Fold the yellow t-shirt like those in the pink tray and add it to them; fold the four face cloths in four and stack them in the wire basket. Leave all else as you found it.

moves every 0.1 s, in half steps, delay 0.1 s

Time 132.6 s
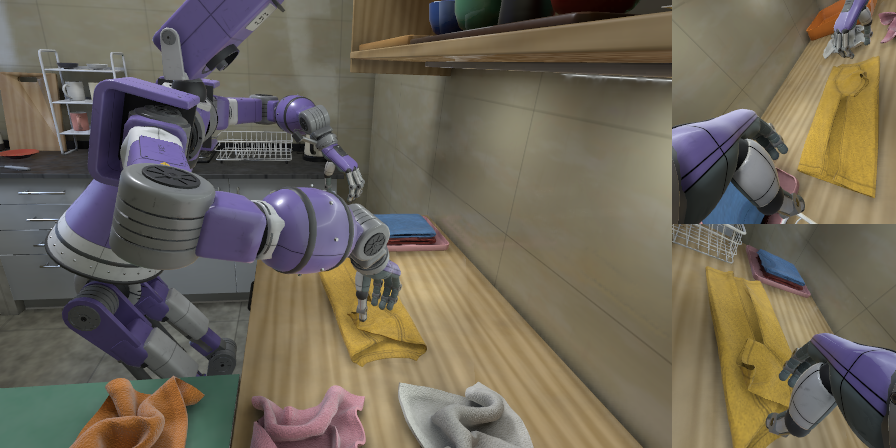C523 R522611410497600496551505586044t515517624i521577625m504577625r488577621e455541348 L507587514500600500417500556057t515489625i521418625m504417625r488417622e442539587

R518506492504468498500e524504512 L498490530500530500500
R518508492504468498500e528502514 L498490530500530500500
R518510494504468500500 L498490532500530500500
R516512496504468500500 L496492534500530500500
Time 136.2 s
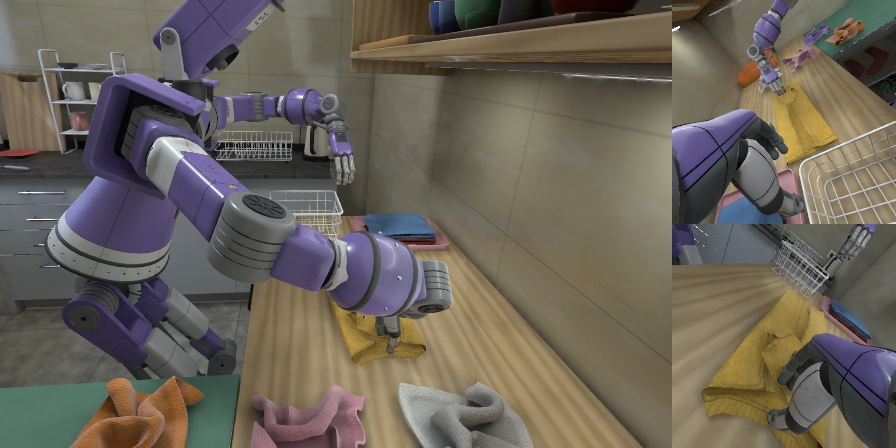C523 R531629409499600505481495598032t515523624i521570625m504570625r488571621e476554363 L504582536500600500471500596057t515489625i521418625m504417625r488417622e433538590

R498504504t500503500i500495500m500496500r500496500
R498504504498500500500t500504500i500494500m500495500r500496500
R498504504496500500500t500504500i500495500m500496500r500496500
R500504504t500504500i500494499m500496500r500496500
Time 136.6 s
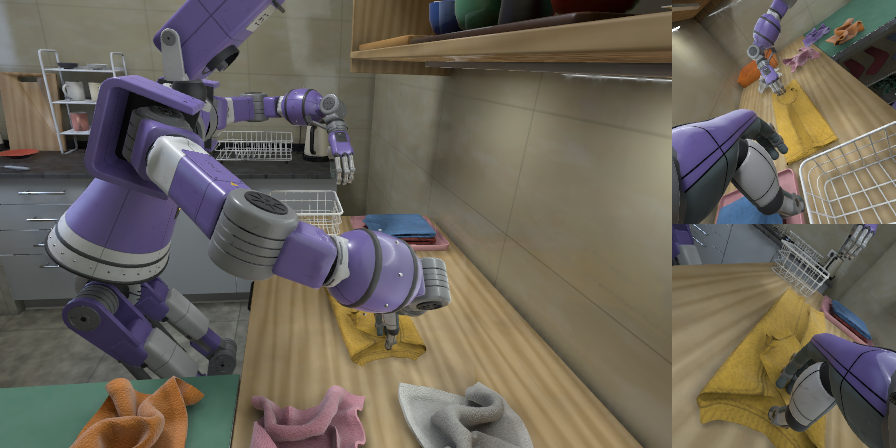C523 R530628411499600504481496598021t515527624i521563626m504563625r488565621e476552363 L504582536500600500471500596057t515489625i521418625m504417625r488417622e433538590

R498506504t500504500i500494499m500496500r500496500
R498506506t500504500i500495500m500496500r500496500
R498504504498500500500t500504500i500496500m500496500r500496500
R498504504t500504500i500496500m500496501r500496500
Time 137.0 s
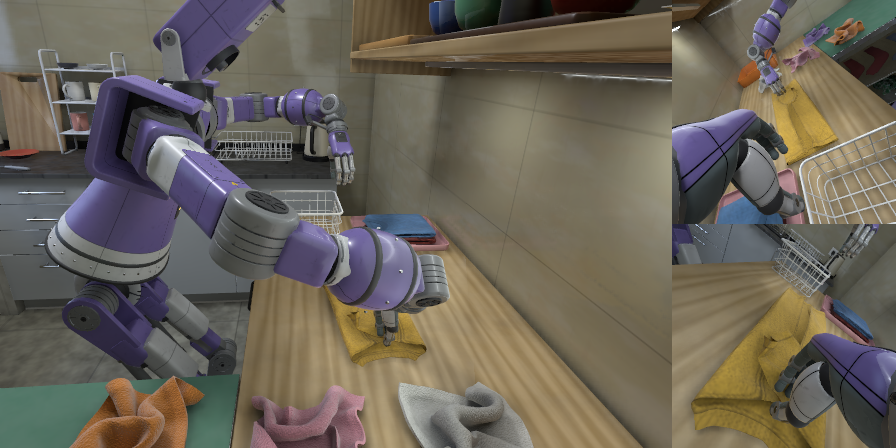C523 R530628412499600503481497598012t516531624i521558625m504558625r488561621e476553364 L504582536500600500471500596057t515489625i521418625m504417625r488417622e433538590

R498506504t499504500i500495500m500496501r500496500
R498506504498500500500t499504500m500496500r500496500
R498506502t500505500i500495500m500495500r500496500
Rt500505500i500495499m500496500r500496500
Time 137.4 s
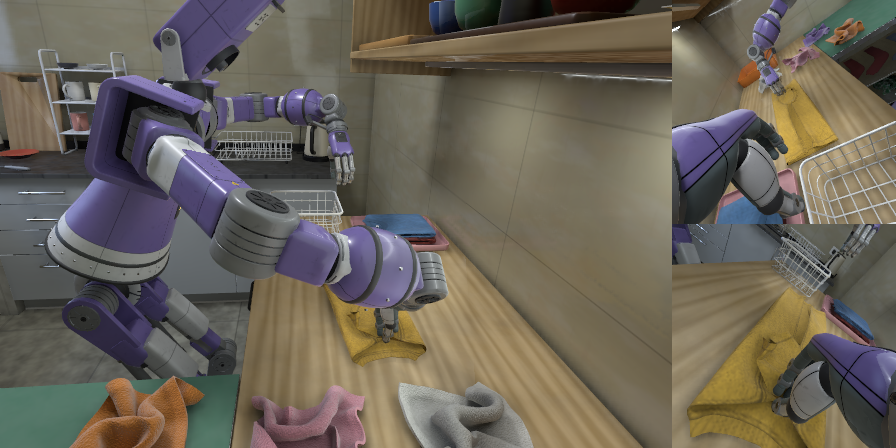C523 R530628413500600503481497598002t515536624i521552625m504553625r488556621e476552364 L504582536500600500471500596057t515489625i521418625m504417625r488417622e433538590

Rt500505500i500495499m500495500r500495500
Rt500507500m500495500r500495500
Rt501507498m500498499r500495500
R500506496498500500500t502517495i499491497m500495498r500496500
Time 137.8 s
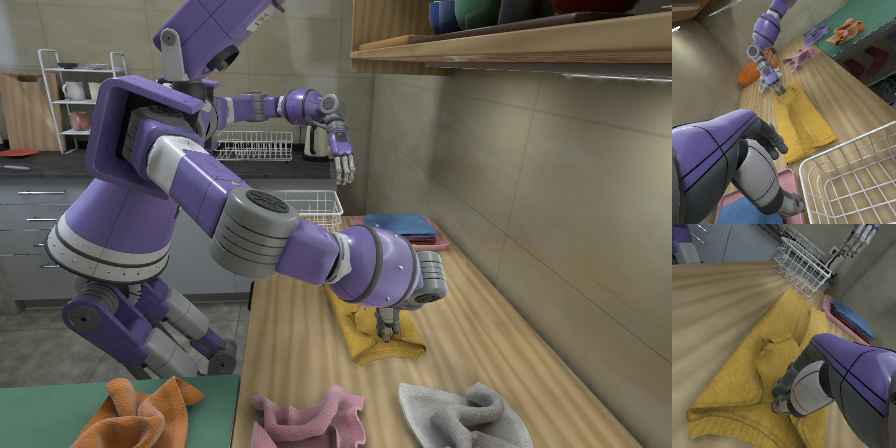C523 R530628414500600503481497598000t514536626i522550626m504550626r488550622e477552364 L504582536500600500471500596057t515489625i521418625m504417625r488417622e433538590

Rt503524491i498487495m501493497
R498506498t503526490i498486494m501492497
hold
hold
